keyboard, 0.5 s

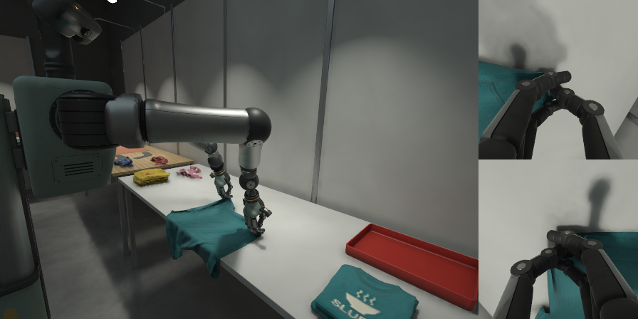R 88 496 890, 20 96 19, -72 27 -64, 0, tips 0 2 141, 23 -6 142, 0 16 150, -23 -6 142. L -57 479 1219, 28 93 25, 70 -37 61, 0, tips 0 -3 141, 23 8 141, 0 -16 149, -23 7 141. Base. Camera 533, 0 22 98, 100 -1 0

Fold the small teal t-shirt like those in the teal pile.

R> d5 f1 w5 i1 l1 L> a2 f4 s2 q1 l1
